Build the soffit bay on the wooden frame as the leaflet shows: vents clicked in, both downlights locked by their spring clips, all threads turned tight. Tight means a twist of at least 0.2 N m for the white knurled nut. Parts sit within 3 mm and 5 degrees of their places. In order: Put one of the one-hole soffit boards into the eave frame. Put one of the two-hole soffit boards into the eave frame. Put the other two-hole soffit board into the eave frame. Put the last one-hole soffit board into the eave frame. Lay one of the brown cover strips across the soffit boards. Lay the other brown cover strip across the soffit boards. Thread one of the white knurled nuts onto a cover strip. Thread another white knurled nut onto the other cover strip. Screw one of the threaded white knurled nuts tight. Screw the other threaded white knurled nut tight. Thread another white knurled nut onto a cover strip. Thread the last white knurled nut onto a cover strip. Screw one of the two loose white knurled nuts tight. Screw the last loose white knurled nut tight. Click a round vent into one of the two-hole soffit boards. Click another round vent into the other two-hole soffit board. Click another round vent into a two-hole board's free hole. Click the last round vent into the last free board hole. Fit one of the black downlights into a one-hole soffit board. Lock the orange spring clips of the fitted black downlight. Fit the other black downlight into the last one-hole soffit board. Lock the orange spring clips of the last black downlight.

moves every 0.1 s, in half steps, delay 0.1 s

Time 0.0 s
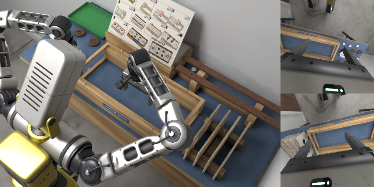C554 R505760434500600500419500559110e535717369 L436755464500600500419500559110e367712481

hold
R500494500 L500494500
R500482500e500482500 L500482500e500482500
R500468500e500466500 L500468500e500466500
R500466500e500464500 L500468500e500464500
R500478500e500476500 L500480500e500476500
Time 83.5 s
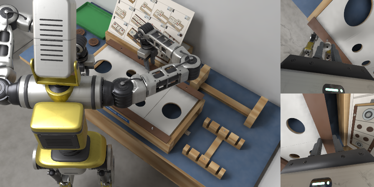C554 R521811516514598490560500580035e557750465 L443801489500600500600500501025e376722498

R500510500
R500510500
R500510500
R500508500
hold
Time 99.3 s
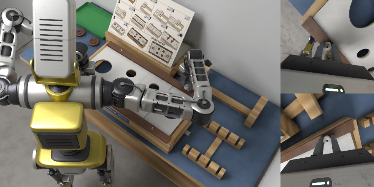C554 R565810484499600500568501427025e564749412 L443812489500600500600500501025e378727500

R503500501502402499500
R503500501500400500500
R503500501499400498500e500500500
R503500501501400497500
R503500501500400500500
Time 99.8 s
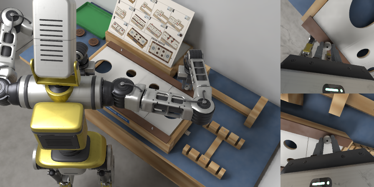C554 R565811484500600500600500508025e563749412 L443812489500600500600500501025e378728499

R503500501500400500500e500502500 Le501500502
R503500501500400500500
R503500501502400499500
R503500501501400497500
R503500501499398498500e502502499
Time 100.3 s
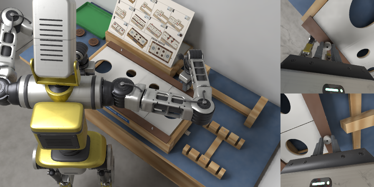C554 R565811484499600500554500584025e563748412 L443812489500600500600500501025e378728500

R503500501500398500500 Le506496498
R503500501500404500500
R503500501499428498500
R503500501499454498500e502504499
R503506501500476500500
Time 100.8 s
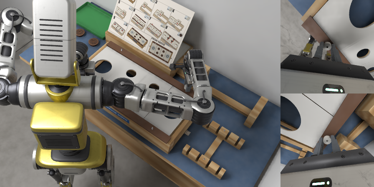C554 R565811484500600500477500597025e564749412 L443812489500600500600500501025e378727499

R500510500502494499500 L500504500500502500500
R500508500501514497500 L500504500500516500500
R501502502500534500500 L500504500500534500500
R503502501500566500500 L500504500500566500500
R503502501500592500500e502502499 L500504500500592500500
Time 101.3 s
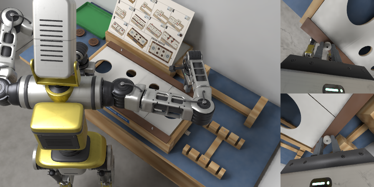C554 R564812484500600500489500599025e564748412 L443812489500600500599500483025e378728500

R503502501500604500500 L500504500500606500500
R501502502500608500500 L500502500500608500500
R501502502500608500500e500504500 L500502500500608500500e499508503
R501502502500608500500 L500502500500610500500
R503502501500608500500 L502502499500610500500
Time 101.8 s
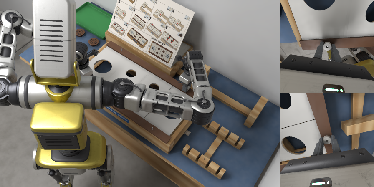C554 R564812484500600500576500565025e564749412 L443812489500600500542500409025e376731501

R503502501500608500500e498500501 L502502499500608500500
R503502501500608500500 L502502499500608500500
R501502502500608500500e497504499 L502502499500608500500
R501500502500608500500 L502502499500608500500
R503500501500608500500 L501502497500608500500
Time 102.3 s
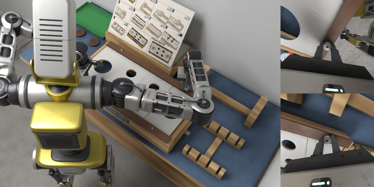C554 R564812484500600500596500471024e564749412 L443812489500600500446500416025e376734501

R503500501500608500500e500502500 L501502497500608500500e498502501
R503500501500608500500 L501502497500608500500
R503500501500608500500 L501502497500608500500
R503500501500608500500e498502501 L501502497500608500500
R503500501502608499500 L499502498500608500500
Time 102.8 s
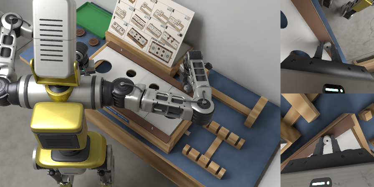C554 R564812484500600500528500404024e564749412 L443812489500600500400500500025e375736501

R503500501500608500500 L499502498498608501500
R503500501500608500500e498504501 L499502498498608501500
R503500501500608500500 L499502498500608500500
R503500501500608500500 L499502498500608500500
R503500501499602498500 L499502498498602501500e500500500
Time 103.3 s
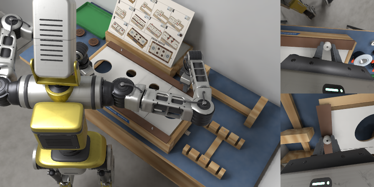C554 R564812484499600500434500425024e564749412 L443812489501600500446500584025e374738502

R503500501499578498500 L499502498501578502500
R503500501500550500500 L497502499501550502500
R503500501500526500500 L497502499498526501500
hold
hold
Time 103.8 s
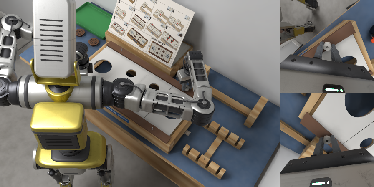C554 R564812484500600500405500468024e564749412 L443812489501600500496500600024e375738502

hold
R503498501500484500511 L497500499501484502511
R503498501500464500500 L497500499501464502500
R500498500500434500500e497504499 L500498500500434500500
R498500501500410500500 L500498500499410498500
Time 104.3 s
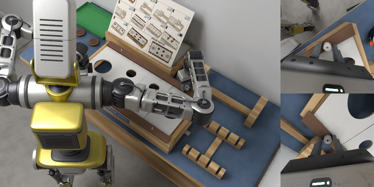C554 R565812484500600500413500451035e564749412 L443812489500600501478499598035e375737502

R500500500500398500500 L500498500499398498500
R500500500500396500500e500502500 L500500500500396500500e498496501
R500500500500396500500 L500500500500396500500
R500500500500396500500 L502500499500396500500e502488499
R500500500500396500500 L500500500500396500500
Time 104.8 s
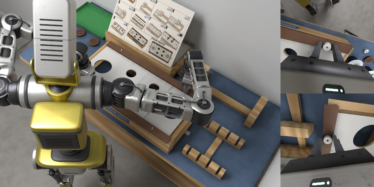C554 R565812484500600500489500401035e564749412 L443812489500600500408500539035e375736501

R500500500502396499500 L500500500500396500500
R500500500502394499500e497502499 L500500500500396500500
R499500498500394500500 L500500500500396500500
R500500500500396500500 L500500500500396500500e504490499
R500500500500396500500e500500500 L500500500500396500500
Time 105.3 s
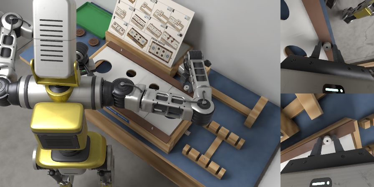C554 R565812484500600500576500435035e564749412 L443812489500600500416500446035e376734501

R500500500500396500500 L500500500500396500500
R500500500500396500500 L500500500500396500500
R500500500500396500500e500502500 L500500500502396499500e504486499
R500500500500396500500 L500502500502398499500
R500500500500396500500 L500500500500398500500
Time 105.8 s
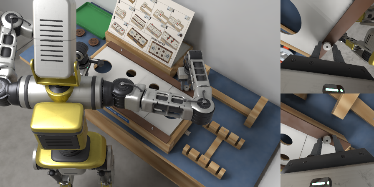C554 R565811484500600500596500526035e564749412 L443812489500600500497500400035e376732501

R500502500500396500500 L500500500500396500500
R500500500500396500500e499504498 L500500500500396500500e505484496
R500500500500396500500 L500500500500396500500
R500500500500396500500 L500500500500396500500
R500500500500394500500 L500500500500396500500
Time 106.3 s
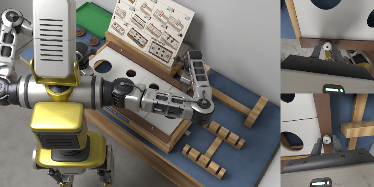C554 R565812484500600500533500595035e564749412 L443812489500600500581500441035e377729500

R500500500500394500500e501502497 L500500500500396500500
R500500500500396500500 L500500500500396500500
R500500500500396500500 L500500500500396500500
R500500500500396500500e500502500 L500500500500396500500e510476494
R500500500500396500500 L500500500500396500500
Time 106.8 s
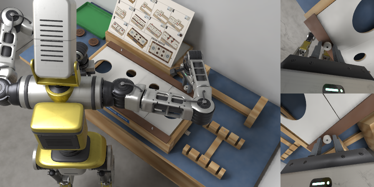C554 R565812484500600500440500580035e564749412 L443812489500600500594500534035e379725499

R500500500500400500500 L502500499501402502500
R500500500500424500500 L500500500501424502500
R500500500500454500464 L500500500500454500464
R500502500500492500500 L500500500500492500500
R500502500500526500500e502504499 L500502500500526500500
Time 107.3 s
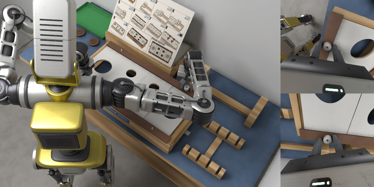C554 R564812484500600500403500525025e564748412 L443812489500600500553500585025e381722498

R502502499500564500500 L499502498500562500500
R502502499500590500500 L499502498500590500500
R502502499500602500500e502502499 L500502500500604500500
R500502500500606500500 L500502500500606500500
R500502500500606500500 L500502500500606500500
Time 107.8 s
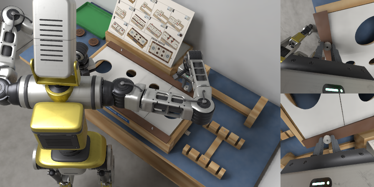C554 R565812484500600501443500582025e563749412 L443812489500600500595500530025e379726499

R500502500500604500500e503502501 L500502500500606500500
R500502500500604500500 L500502500500604500500
R501502502500604500500 L500502500500604500500
R501502502500604500500e501506502 L500502500500606500500e497512503
R501502502500604500500 L500500500500604500500
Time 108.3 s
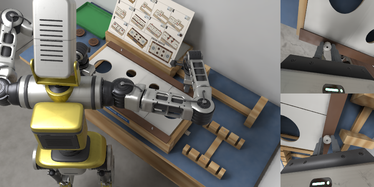C554 R565812484500600500536500593025e563749412 L443812489500600500578500438025e377730500

R501502502500604500500 L500500500500604500500
R501502502500604500500 L500500500501604502500
R501502502500604500500e500502500 L500500500501604502500
R501502502500604500500 L500500500500604500500e498504501
R501502502500604500500e498504501 L500500500500606500500
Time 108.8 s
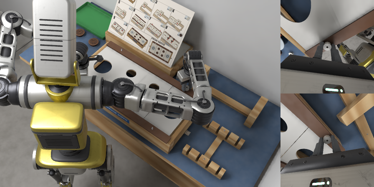C554 R564812484500600500597500523025e564749412 L443812489500600500493500400025e376733501

R501502504502604499500 L499500498500606500500
R501502504502606499500 L499500498500604500500
R503502503502606499500e497504499 L499500498500604500500
R503502503502604499500 L499500498500604500500
R503502503502604499500 L499500498500604500500
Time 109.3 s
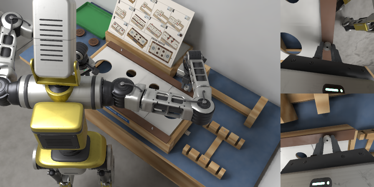C554 R564812484500600500574500432025e564750412 L443812489500600500413500450025e375735501

R503502503502604499500 L499500498500604500500
R503502503502604499500e497504499 L499500498500604500500
R503502501502604499500 L499500498500604500500
R503502501500604500500 L499500498500604500500e502500499
R503502501500604500500 L499500498501604502500
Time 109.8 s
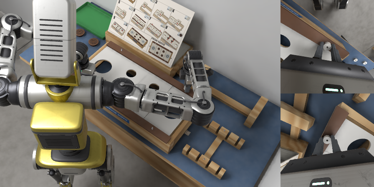C554 R564812484500600500486500401025e564750412 L443812489500600500410500543025e375737502

R503500501500606500500 L499500498501604502500
R503500501500606500500e497504499 L499500498500604500500
R503500501500600500500 L499500498500600500500
R503500501500576500500 L499500498501578502500
R503500501500548500500 L499500498501550502500
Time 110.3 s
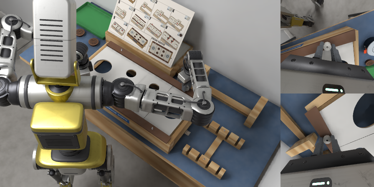C554 R564812484500600500412500453025e563750412 L443812489501600500481500598025e375738502

R502500499500524500500 L499500498500524500500
hold
hold
R502500499500484500511 L499498498500484500511
R502498499499464498500 L499498498500464500500
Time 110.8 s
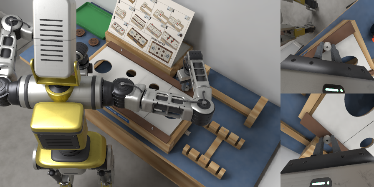C554 R564812484500600500406500466025e563749412 L443812489500600500496500600025e374739502

R502498499500434500500e500504500 L500498500500434500500e502490499
R501500502500410500500 L501498502500410500500
R501500502500398500500 L501500502500398500500
R500500500500396500500e499502503 L500502500500396500500
R500500500500396500500 L500500500500396500500
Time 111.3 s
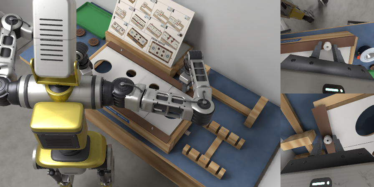C554 R565812484500600500453500412036e564749412 L443812489500600500430500572036e375737502

R500500500500396500500 L500500500500396500500e504492499
R498500501500396500500 L500500500500396500500
R500500500500396500500e498502501 L500500500500396500500
R500500500500396500500 L500500500500396500500
R500500500502396499500 L500500500500396500500e499486498
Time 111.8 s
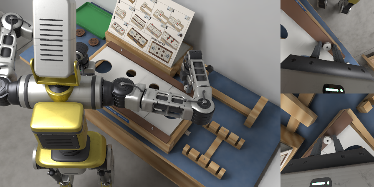C554 R565812484500600500546500411036e564749413 L443812489500600500401500483036e375735501

R500500500502396499500 L500500500500396500500
R499500498500396500500 L500500500500396500500
R500500500500396500500e502502499 L500500500500396500500
R500500500500396500500 L500500500500396500500
R500500500500396500500 L500498500502396499500
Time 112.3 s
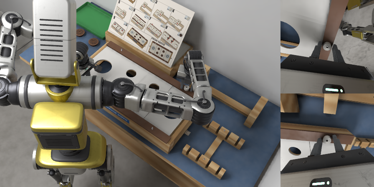C554 R565812484500600500599500488036e563749412 L443812489500600500459500409036e376733501

R500500500500396500500e500502500 L500498500502396499500e502494499
R500500500500396500500 L500500500500396500500e506484498
R500500500500396500500 L500502500500396500500
R500500500500396500500 L500500500500396500500
R500500500500396500500e502502499 L499500498500396500500
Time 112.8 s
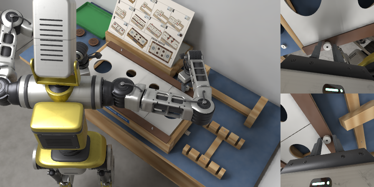C554 R565812484500600500566500575036e564748412 L443812489500600500552500414036e377730500

R500500500500396500500 L500500500500396500500
R500500500500396500500 L500500500500396500500
R500500500500396500500e500502500 L500500500500396500500e505478496
R500500500500396500500 L500500500500396500500
R500500500500396500500 L500500500500396500500
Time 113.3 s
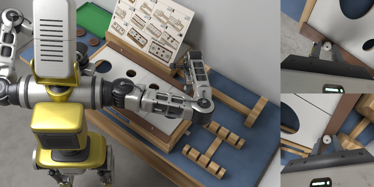C554 R565811484500600500475500597036e564749412 L443812489500600500600500495036e379726499

R500500500500396500500 L500500500500396500500
R500500500500396500500e502502499 L500500500500396500500
R500500500500400500500 L500500500500400500500
R500500500500424500500 L500500500500424500500
R500500500500454500464 L500500500500454500464
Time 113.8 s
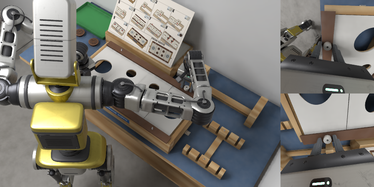C554 R565812484500600500407500537036e564748412 L443812489500600500564500577036e380723498

R500502500500490500500 L500500500500492500500
R502502499499526498500 L500502500500526500500
R502502499499564498500e503506501 L499502498500564500500
R502502499500590500500 L499502498500590500500
R502502499500602500500 L499502498500602500500
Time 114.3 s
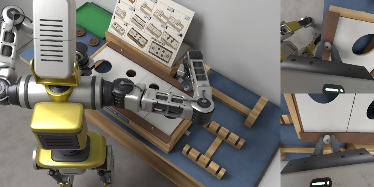C554 R564812484500600500416500554024e564749412 L443812489500600500577499563024e379724498

R500502500500606500500e500502500 L499502498500606500500e498512505
R500502500500606500500 L499502498500606500500
R501502502500604500500 L499502498501606502500
R501502502500604500500e498504501 L499502498501606502500
R501502502500604500500 L499502498498606501500
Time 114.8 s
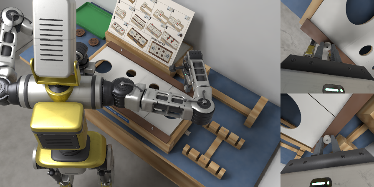C554 R565812484500600500498500600024e564749412 L443812489500600501596500472024e378728500

R501502502500604500500 L499502498498604501500
R501502502500604500500 L499502498498604501500
R501502502500604500500e498502501 L500502500500606500500
R501502502500604500500 L499500498500606500500e498506501
R501502502500604500500 L499500498500604500500
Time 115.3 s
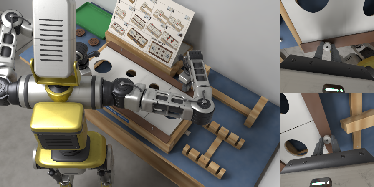C554 R564812484500600500581500558024e564749412 L443812489501600500531500405024e376731501

R501502502500604500500e498502501 L499500498501604502500
R501502502500606500500 L499500498501606502500
R501502502502606499500 L499500498500606500500
R501502504502604499500e500502500 L499500498498604501500
R503502503500604500500 L499500498498604501500e496504501
